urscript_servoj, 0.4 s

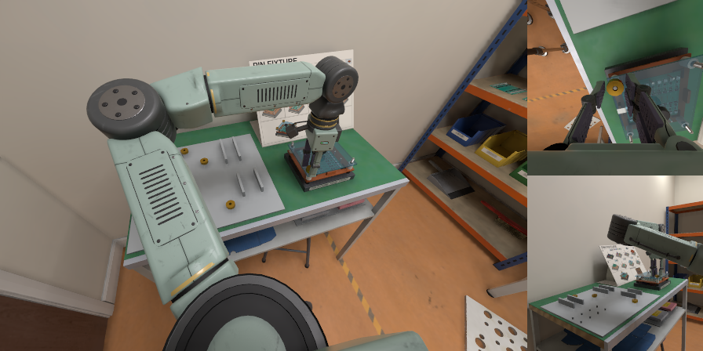R joints -28 111 82 112 67 89 -167, 601 -229 96, 0 0 -100, 99 -14 0, 33. Torso joints 556. Base. Camera 233 -15 504, 66 -13 -74, -19 -98 0
servoj([-0.4933, 1.9457, 1.4239, 1.9486, 1.1703, 1.5606, -2.9074])
rq_move(185)
set_torso([0.556])
set_base([0.000, 0.000, 0.0000])

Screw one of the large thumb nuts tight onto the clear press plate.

servoj([-0.4900, 1.9229, 1.4100, 1.9484, 1.1856, 1.5815, -2.7372])
rq_move(206)
